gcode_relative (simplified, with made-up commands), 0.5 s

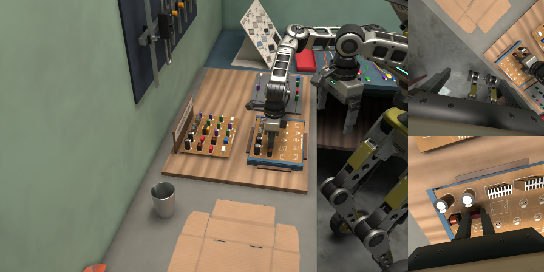R 519 -68 56, 0 0 -100, -52 -85 -1, 21. L 489 191 326, 0 0 -100, 0 -100 0, 110. Base. Camera 1054 882 905, -23 -76 -60, -95 32 -3

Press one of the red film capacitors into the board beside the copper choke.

T1 G91 G1 X-0.3 Y0.6 Z5.5 A0.2 B-0.2 C0.2 S36.2
